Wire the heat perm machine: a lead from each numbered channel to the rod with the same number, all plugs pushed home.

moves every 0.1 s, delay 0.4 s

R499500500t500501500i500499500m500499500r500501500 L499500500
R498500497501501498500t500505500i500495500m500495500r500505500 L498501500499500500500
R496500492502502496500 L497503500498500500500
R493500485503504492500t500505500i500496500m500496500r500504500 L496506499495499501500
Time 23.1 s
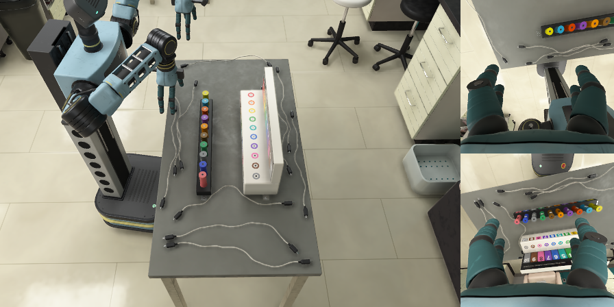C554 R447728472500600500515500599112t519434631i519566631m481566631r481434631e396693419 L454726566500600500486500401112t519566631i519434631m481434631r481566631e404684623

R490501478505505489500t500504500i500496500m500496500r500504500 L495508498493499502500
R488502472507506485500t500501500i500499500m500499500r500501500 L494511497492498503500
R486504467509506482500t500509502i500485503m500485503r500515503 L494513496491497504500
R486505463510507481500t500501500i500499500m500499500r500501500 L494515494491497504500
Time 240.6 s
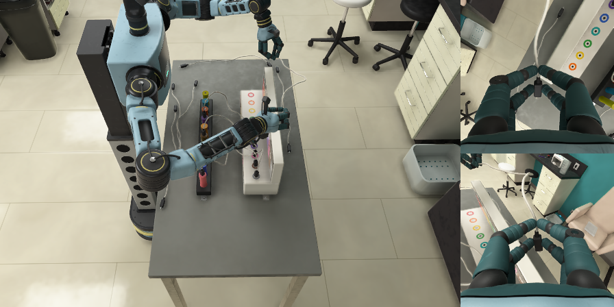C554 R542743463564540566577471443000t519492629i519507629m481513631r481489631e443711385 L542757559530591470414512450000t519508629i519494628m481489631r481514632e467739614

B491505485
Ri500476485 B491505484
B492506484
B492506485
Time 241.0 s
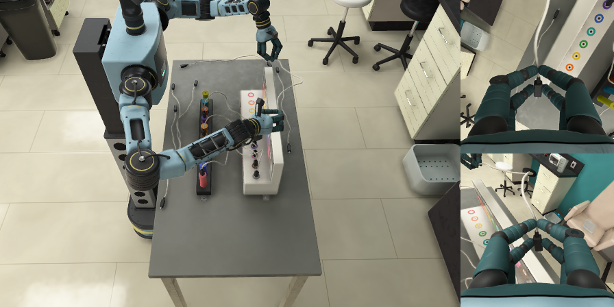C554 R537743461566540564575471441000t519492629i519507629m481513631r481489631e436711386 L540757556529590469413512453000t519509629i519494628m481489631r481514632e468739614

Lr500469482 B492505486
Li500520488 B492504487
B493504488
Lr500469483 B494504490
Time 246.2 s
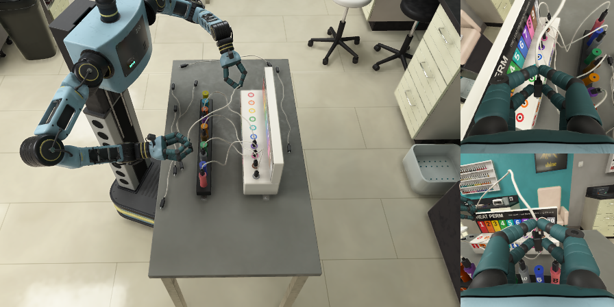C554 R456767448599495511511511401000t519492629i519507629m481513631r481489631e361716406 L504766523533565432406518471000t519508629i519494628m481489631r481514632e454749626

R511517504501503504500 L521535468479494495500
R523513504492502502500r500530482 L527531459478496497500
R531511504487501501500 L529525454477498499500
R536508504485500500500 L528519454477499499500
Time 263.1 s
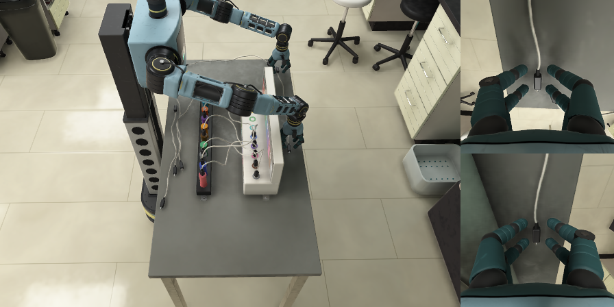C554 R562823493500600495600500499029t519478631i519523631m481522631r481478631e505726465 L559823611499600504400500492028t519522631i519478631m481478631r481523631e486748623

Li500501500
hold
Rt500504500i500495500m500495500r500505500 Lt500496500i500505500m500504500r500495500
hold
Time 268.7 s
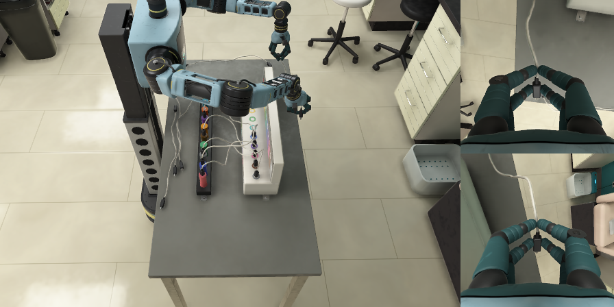C554 R570783510538588529592466482000t518492629i519507628m481512631r481488631e500702444 L555791599504598482401502486000t519508629i519493629m481487630r481511631e481743634

R482462516523499491500 L484472480489499497500
R477464514524498493500 L482474480489499497500
R472466512524496494500 L480475479489499497500
R468469510525495495500 L478478478489500498500
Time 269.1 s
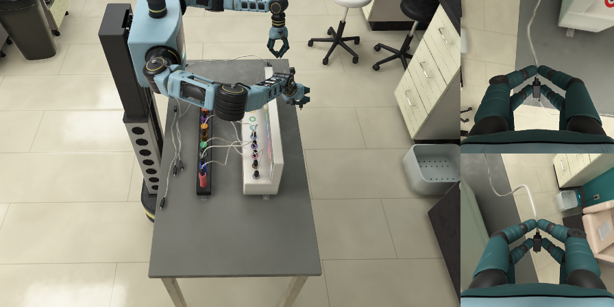C554 R568772515548576544588460474000t518492629i519507628m481512631r481488631e496700438 L552783594507596473401503484000t519508629i519493629m481487630r481511631e478743637

R464472508525494495500 L476480476489500498500
R460477506525493496500 L475482475489500498500
R456481505524493496500 L473484474490500498500
R451486505524492496500 L472487473490501499500
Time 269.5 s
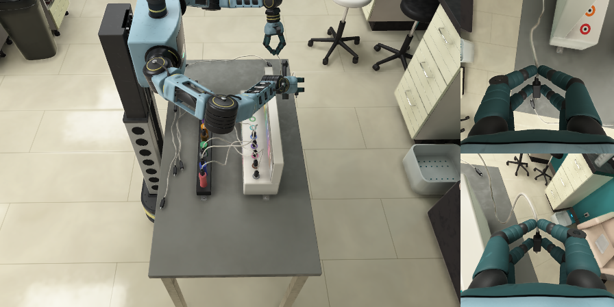C554 R561760520552558563585461466000t518492629i519507628m481512631r481488631e489702429 L547774587511592461402504483000t519508629i519493629m481487630r481511631e474743640

R447491504524491497500 L471490472490502499500
R443496504524491497500e472518485 L471493472489502499500
R441499503524492498500e474518488 L471496472489502499500
R439502502525493498500 L472499473490502499500
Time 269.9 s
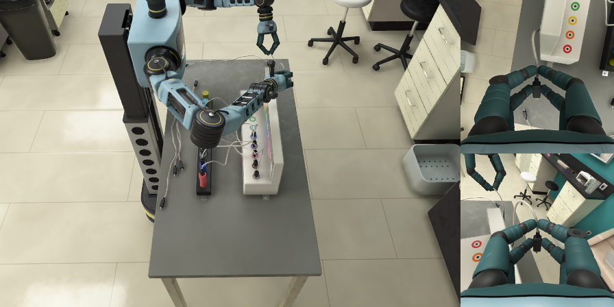C554 R548752522549536579586467462000t518492629i519507628m481512631r481488631e479708420 L539768579513586451402505482000t519508629i519493629m481487630r481511631e469745643

R438504500525495498500 L472501472490502498500
R438507497525498499500 L473503472490502498500
R438509494525501500500 L474505472490501498500
R437513491524504502500 L475507471489501498500
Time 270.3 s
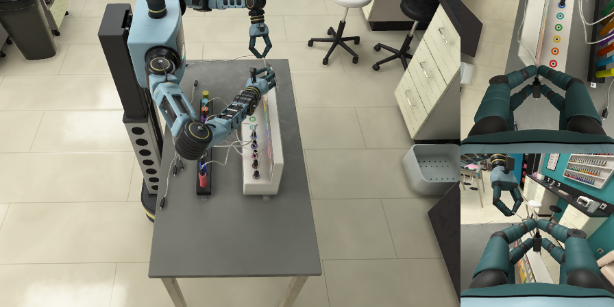C554 R530749523542511590589474462000t518492629i519507628m481512631r481488631e469714414 L529766569513580441402504483000t519508629i519493629m481487630r481511631e464747644

R435516489523507503500 L476510470489500498500
R434520487520509505500e493523504 L477512470489499497500
R432523487517511507500e493528507 L478514470490499497500
R432526489514511508500e490532507 L481516470491498496500
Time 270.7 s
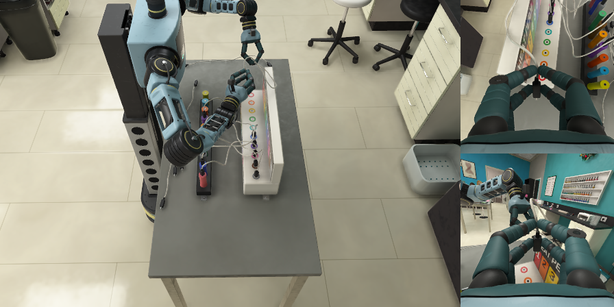C554 R510751522540485590589485457000t518492629i519507628m481512631r481488631e462720412 L521767560514572432401504484000t519508629i519493629m481487630r481511631e458751644

R432528491510510509500e486536510 L483517471491497496500
R432530494507509510500e481537511 L486517472491496495500
R433532496504508510500e480537513 L487517474492495495500
R435537500501507511500 L489516475493494494500
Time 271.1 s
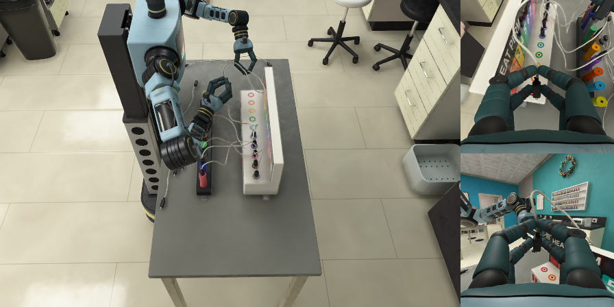C554 R489756518551468580584501446000t518492629i519507628m481512631r481488631e458727412 L514771550517563425402506483000t519508629i519493629m481487630r481511631e452755642

R440541503498505511500 L492516474493493493500
R453543510493504510500 L497517469490493493500
R469542516489503508500 L504520462486494493500
R490534523485502505500 L512523454482495495500
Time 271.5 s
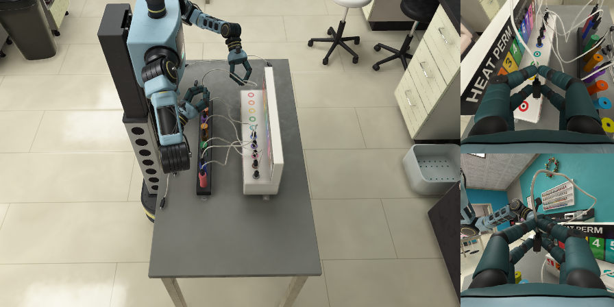C554 R468766515563468571577514438000t518492629i519507628m481512631r481488631e452739416 L509777540523555420403509478000t519508629i519493629m481487630r481511631e445760639

R508524527482501502500 L518524449478498497500
R520514530482500501500 L520521448476499499500
R525508532482499501500e508507507 L521517452477499500500
R525503530485499500500 L519512459480499500500
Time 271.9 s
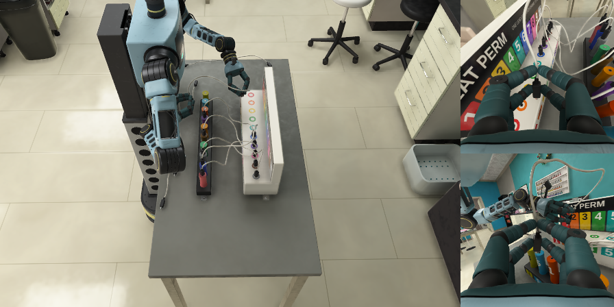C554 R454780518569480569572518433000t518492629i519507628m481512631r481488631e447751422 L509783529533543416406513470000t519508629i519493629m481487630r481511631e438766632

R522501528487499500500 L516508466483499500500
R518500522490499500500 L512504474486499499500
R513499517493499500500 L508501482489499499500
R507500510496500500500 L504500490
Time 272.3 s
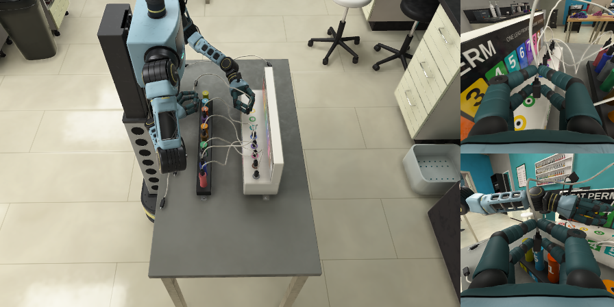C554 R460786528570494571571505430000t518492629i519507628m481512631r481488631e447755425 L515789512534519408406505466000t519508629i519493629m481487630r481511631e444772620

L502501496
R500501502
R499501501
L499500500
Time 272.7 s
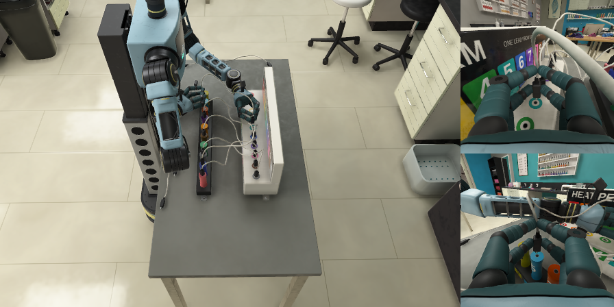C554 R466786535570502572572497430000t518492629i519507628m481512631r481488631e449757428 L519790503535505406406501465000t519508629i519493629m481487630r481511631e444776606

hold
hold
R499501501 L499500501
R500503501499500501500 L500503501498500500500
R500505501498499501500 L500505501496500499500
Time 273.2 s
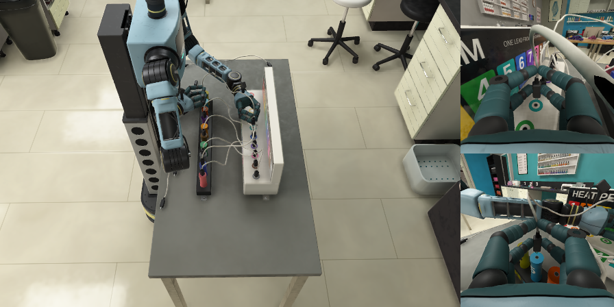C554 R467786536570503571571497430000t518492629i519507628m481512631r481488631e449758429 L520791503535503406406500465000t519508629i519493629m481487630r481511630e444776604

R500506501 L500508500
R500508501 L500509500
R500508501 L500509501499499499500
R499509501 L499509501
R499510500 L499510501
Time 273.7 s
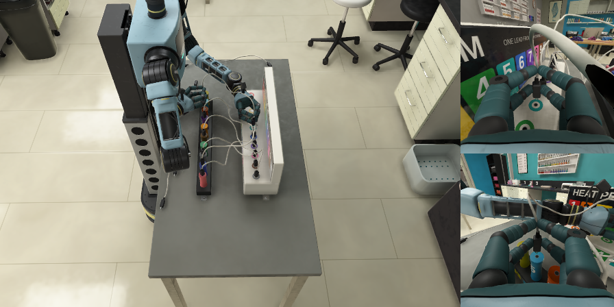C554 R467787536570504572572497430000t518492629i519507628m481512631r481488631e449758429 L520791503535502406406500465000t519508629i519493629m481487630r481511631e443777602

R499511500 L499511500
R500511501499500501500 L499512499501500500500
R501510501499500502500r500535477 L500515498502500501500
R501508499500500503500 L501515501501500502500
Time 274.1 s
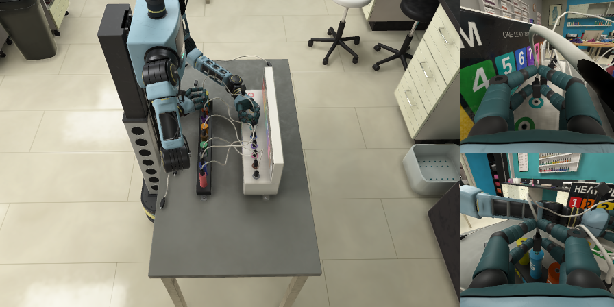C554 R467790536569504572572496431000t518492629i519507628m481512631r481488631e449758429 L520794503536499407407500464000t519508629i519493629m481487630r481511630e441777599

R499506496501500502500 L501515503501500503500
R498506498500500501500 L499515501501500502500
R498506501499500500500t500518490i500474483 L498514497502500500500
R500506502498499502500m500463476r500534478 L500514494503500502500
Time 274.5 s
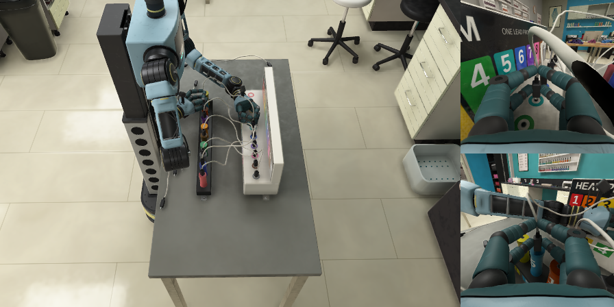C554 R467793536570504572572496431000t518492629i519507628m481513631r481489630e450759430 L520795503536498407407501464000t519508629i519493629m481487630r481511630e441777597

R502505501499499504500 L503513494504500504500
R502505499 L503514497503500504500
R500506498500499502500r500532479 L501515500502500502500
L500515501
